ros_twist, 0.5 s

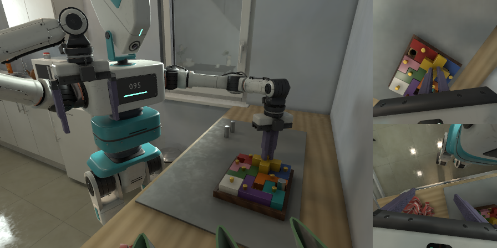R 285 -215 304, 0 0 -100, 0 100 0, 128. L 554 303 103, 0 0 -100, 50 86 0, 13. Base. Camera 908 -395 537, -70 60 -38, 65 76 -1

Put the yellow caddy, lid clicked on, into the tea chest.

right_twist: {linear: {x: 0.000, y: 0.000, z: 0.000}, angular: {x: 0.00, y: 0.00, z: 0.00}}
right_gripper: {position: 0.128}
left_twist: {linear: {x: 0.000, y: 0.000, z: -0.022}, angular: {x: 0.00, y: 0.00, z: 0.00}}
left_gripper: {position: 0.000}
cmd_vel: {linear: {x: 0.000, y: 0.000}, angular: {z: 0.000}}
